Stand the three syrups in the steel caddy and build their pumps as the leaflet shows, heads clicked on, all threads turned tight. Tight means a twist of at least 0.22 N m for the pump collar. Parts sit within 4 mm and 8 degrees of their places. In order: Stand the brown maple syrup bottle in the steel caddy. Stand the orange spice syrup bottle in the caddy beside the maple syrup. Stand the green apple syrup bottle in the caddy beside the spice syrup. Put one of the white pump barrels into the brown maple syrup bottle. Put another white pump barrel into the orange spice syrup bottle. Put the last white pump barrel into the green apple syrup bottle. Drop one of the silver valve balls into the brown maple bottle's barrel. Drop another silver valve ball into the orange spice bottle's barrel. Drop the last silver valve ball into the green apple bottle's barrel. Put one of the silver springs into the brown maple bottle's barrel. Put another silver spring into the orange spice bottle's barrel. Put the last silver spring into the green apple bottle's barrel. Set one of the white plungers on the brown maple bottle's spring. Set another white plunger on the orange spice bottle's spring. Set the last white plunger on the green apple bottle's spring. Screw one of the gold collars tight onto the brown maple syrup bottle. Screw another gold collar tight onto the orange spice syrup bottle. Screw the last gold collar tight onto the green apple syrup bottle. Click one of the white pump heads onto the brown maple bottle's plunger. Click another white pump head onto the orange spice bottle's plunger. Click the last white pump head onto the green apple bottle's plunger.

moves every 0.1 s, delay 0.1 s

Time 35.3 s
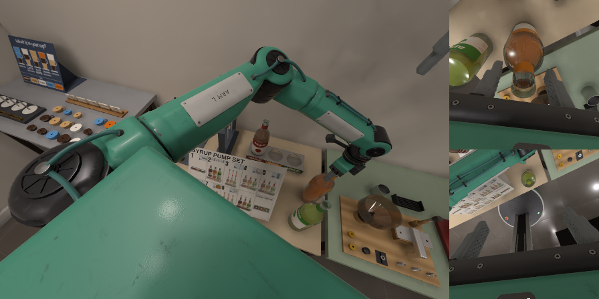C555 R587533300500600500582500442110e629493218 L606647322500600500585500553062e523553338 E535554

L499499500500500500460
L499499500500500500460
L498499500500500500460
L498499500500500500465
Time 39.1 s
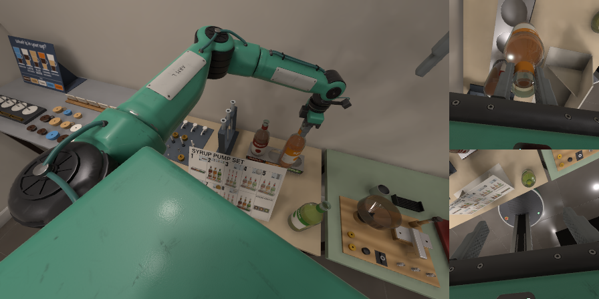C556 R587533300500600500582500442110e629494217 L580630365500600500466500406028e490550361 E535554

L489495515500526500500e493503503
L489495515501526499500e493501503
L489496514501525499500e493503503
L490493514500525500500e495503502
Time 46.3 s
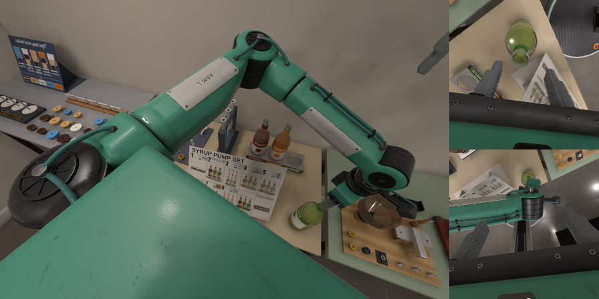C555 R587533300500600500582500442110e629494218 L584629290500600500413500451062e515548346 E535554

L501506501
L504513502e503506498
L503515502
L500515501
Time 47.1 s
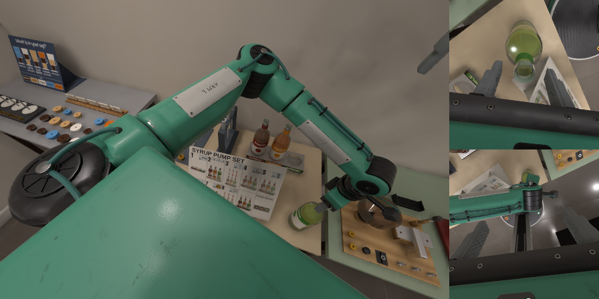C555 R587533300500600500582500442110e629494218 L585643291500600500413499451062e518556344 E535554

L499513499
L499504500
hold
hold
L498499500500500499460
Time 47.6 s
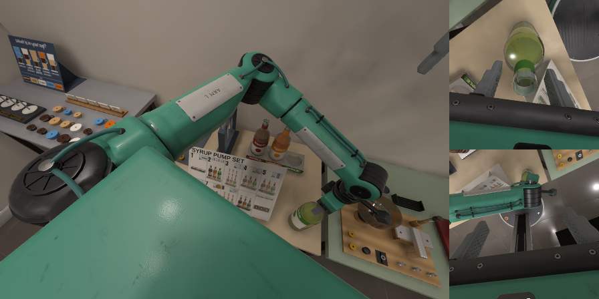C555 R587533300500600500582500442110e629494218 L585647291500600500413500451062e518558344 E535554

L498499500500500499460
L499499500500500500460
L499499499500500500465
hold
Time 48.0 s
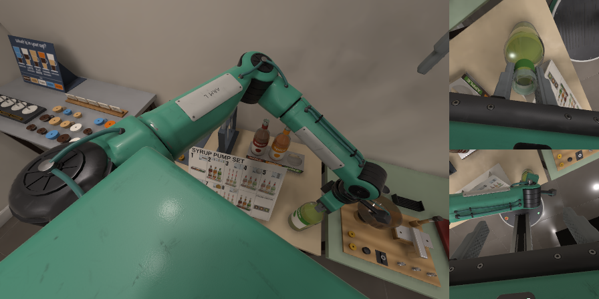C555 R587533300500600500582500442110e629494218 L585647291500600500413500451029e518558344 E535554

hold
L499498499
L499492499
L499484499e500490501
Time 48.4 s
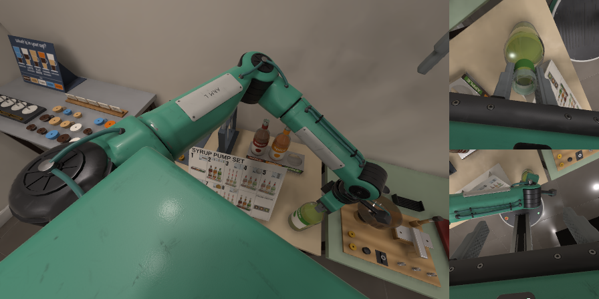C555 R587533300500600500582500442110e629494218 L585646290500600500413500451029e517558344 E535554

Re501500502 L499468500e498480502
L498456500e496475503
L498455505501497499500
L500463511500493499500
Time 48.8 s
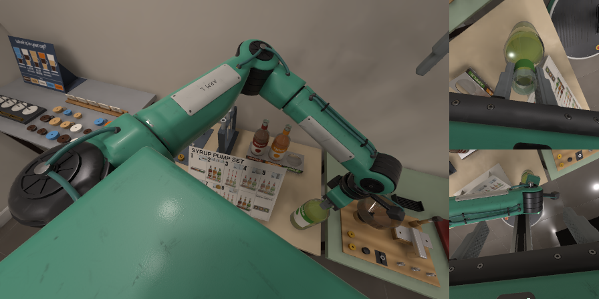C555 R587534300500600500582500442110e629494218 L585633291499600500414499450029e516550345 E535554

L503480524500486499500
L505491534501479499500
L506496542501475500500e488499509
L505496543500474500500e489499508
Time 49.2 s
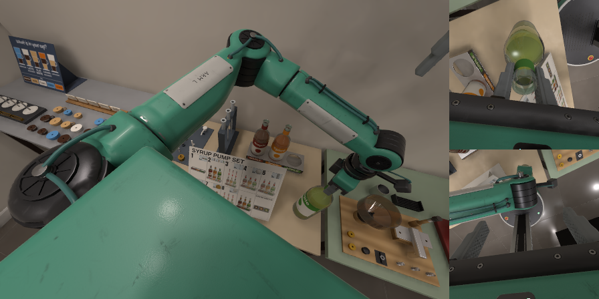C555 R587534300500600500582500442110e629494218 L587629305499600500432500427029e510548349 E535554

L505495543500474499500e489500508
L504494541501474499500e491503507
L504495542501474500500e492504506
L505496543500473500500e495503504
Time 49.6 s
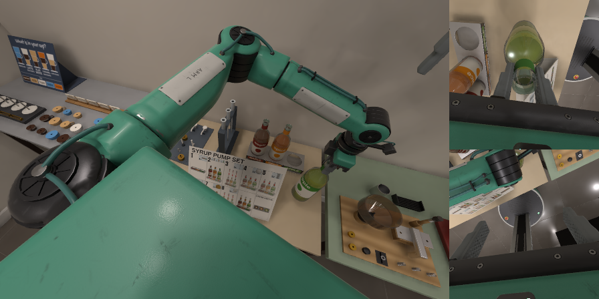C555 R587533300500600500582500442110e629494217 L590629324500600501466501406029e506548352 E535554

L506496543499473499500e495504504
L505495543500474499500e497500502
L505494543500474499500
L505494542500473500500
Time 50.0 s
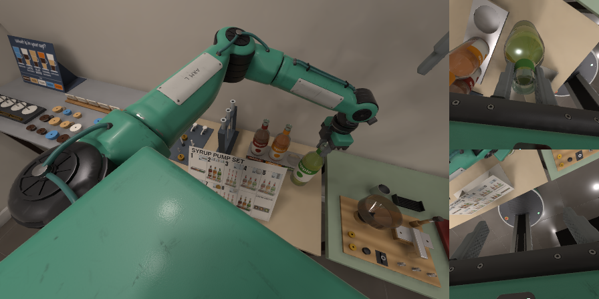C556 R587533300500600500582500442110e629494217 L593629343500600499507499400029e503548354 E535554

L505494542501474500500
L505495542501474499500
Re501501503 L505495539500476499500e508507495
L504495533499479499500e510504494
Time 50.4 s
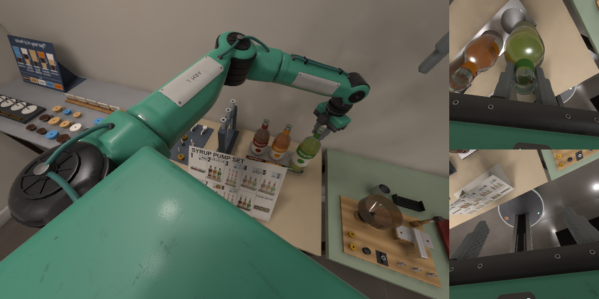C556 R587533300500600500582500442110e629494217 L596629361500600500544500410029e505552353 E535554

L502495524500484500500
L500494515501490500500
L499494505501496499500
hold
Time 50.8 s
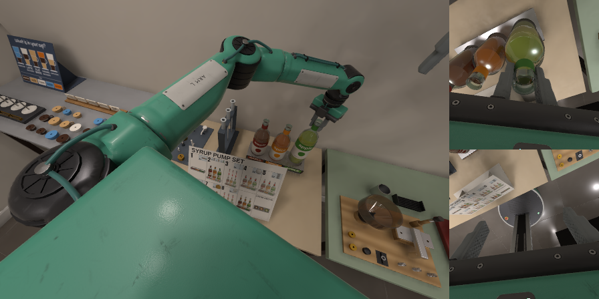C556 R587533300500600500582500442110e629494217 L596629369500600500559500419029e507552351 E535554

L498494499
hold
L499495499500499500500
L498498498500498500500
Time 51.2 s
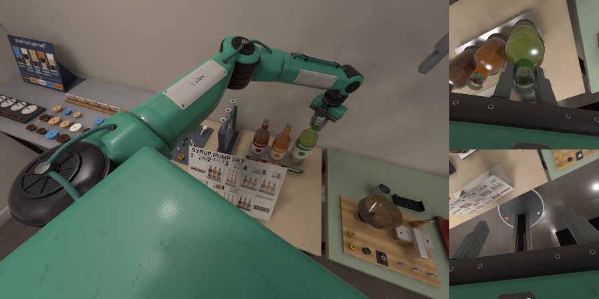C556 R587533300500600500582500442110e629494217 L597629369500600500560500420029e507553351 E535554

L497501498500497500500
L496502499
L497502499
L498504499
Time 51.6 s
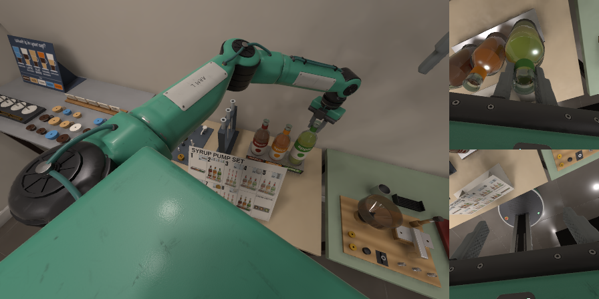C556 R587533300500600500582500442110e629494217 L596632369500600500562500421029e507554352 E535554

L499507498
L499509499
L499508499
L498503499
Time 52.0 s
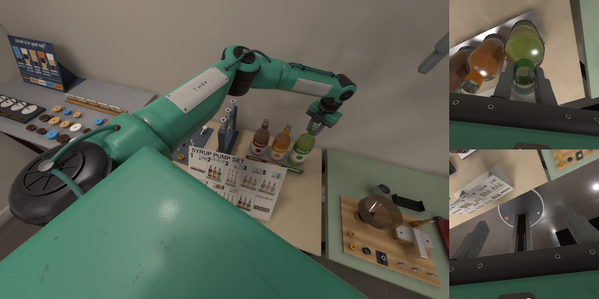C556 R587533300500600500582500442110e629494217 L596639369500600500562500421029e508558351 E535554

L499497499
hold
hold
hold
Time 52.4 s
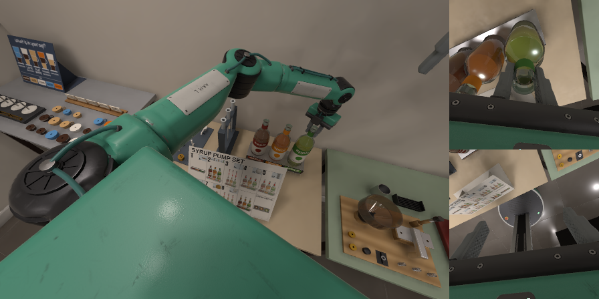C556 R587533300500600500582500442110e629494217 L596639369500600500562500421029e508559351 E535554

hold
L498493499
L497493498
hold
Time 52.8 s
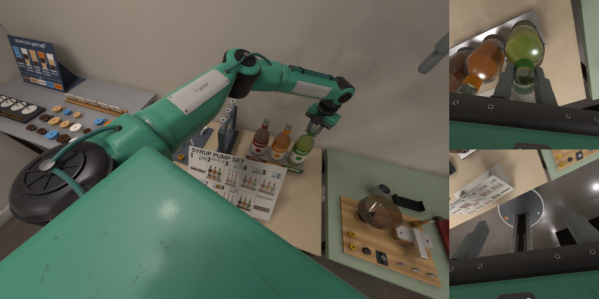C556 R587533300500600500582500442110e629494217 L596639369500600500562500421029e508559351 E535554

hold
hold
L499501500
L500507500
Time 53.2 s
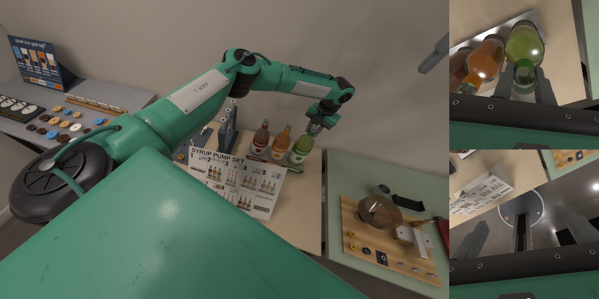C556 R587533300500600500582500442110e629494217 L596640369500600500562500421029e508559351 E535554

L499508499
L499504499e506504495
L499500499
L499498498
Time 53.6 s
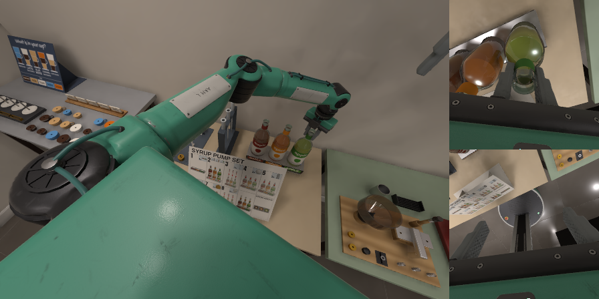C556 R587534300500600500582500442110e629494217 L597646370500600500562500421029e510563349 E535554

L498498498
hold
L498497500500499499500
hold
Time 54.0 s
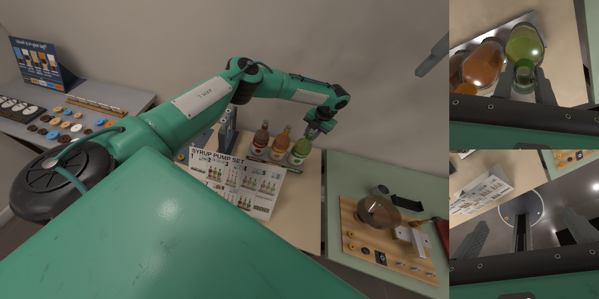C555 R587534300500600500582500442110e629494217 L597646370500600500562500422029e510563349 E535554

L498497499
L498501499500500500519
hold
hold
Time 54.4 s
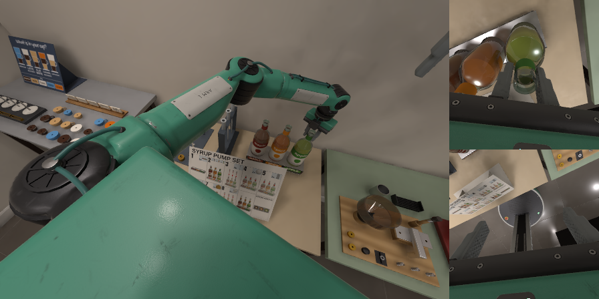C555 R587534300500600500582500442110e629494218 L597646370499600500562500422048e510564349 E535554

hold
L498499499
L498493499
L498484499
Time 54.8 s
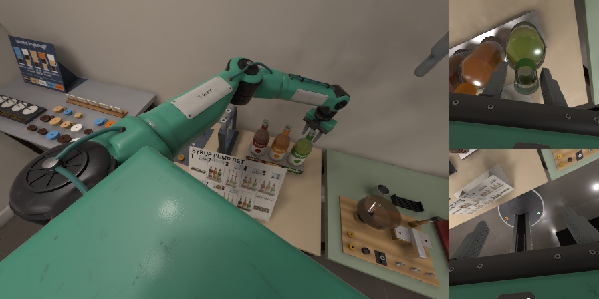C555 R587534300500600500582500442110e629494218 L597646370500600500562500422048e510563350 E535554

L498472499
L497463500
Re499501503 L492465503e492480506
L482474506e484484510
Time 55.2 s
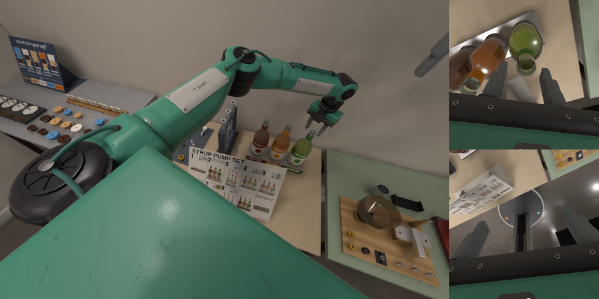C555 R587534300500600500582500442110e629494218 L596632370500600500562500422048e507555352 E535554

L469485512e473489516
L456494519e462490520
L448498523
L445497523
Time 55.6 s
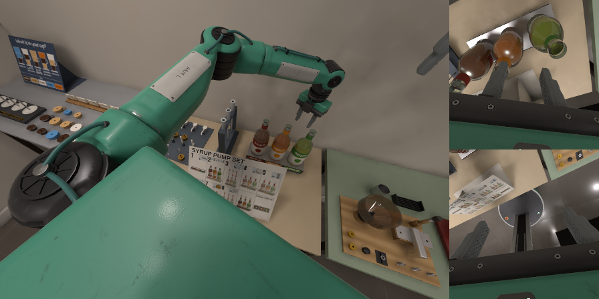C555 R587533300500600500582500442110e629494217 L579628378500600500562500422048e490549361 E535554

L443497523e451496517
L444498523e452495513
L445498523e453498510
L445498523e454498507
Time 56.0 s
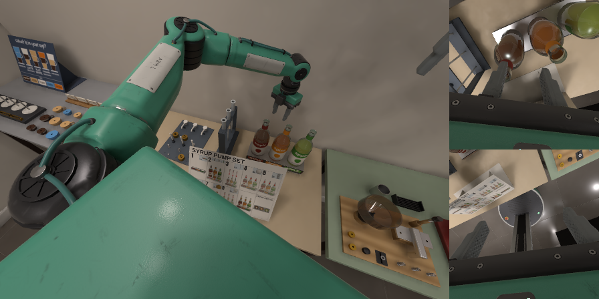C555 R587533300500600500582500442110e629494217 L555627388500600500562500422048e467547368 E535554

L446498523e455498504
L446498523e456501502
L444498523e456501500
L444497523e458501498
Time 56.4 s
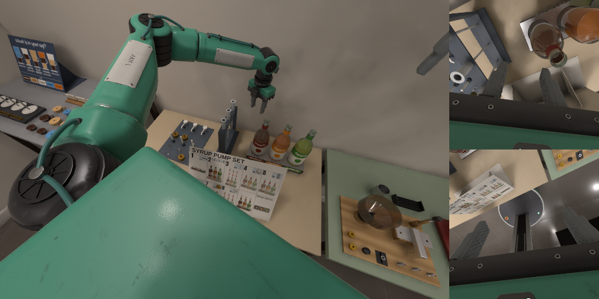C555 R587533300500600500582500442110e630494217 L531627398500600500562500422048e446546368 E535554

L446497523e461501496
L449498521e465503495
L456502518e472503495
L467506513e481504496
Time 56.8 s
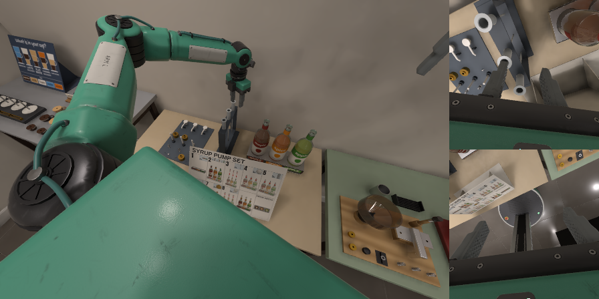C555 R588533300501600500582500442110e630494217 L509627408500600499562499422048e430547366 E535554

L481509507501500500500
L493511502
L499507500
hold
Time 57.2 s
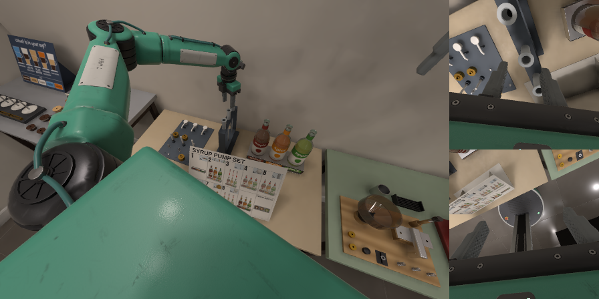C555 R588533300501600500582500442110e630494217 L504631410500600500562500422048e427548366 E535554

hold
hold
hold
hold
L501499498
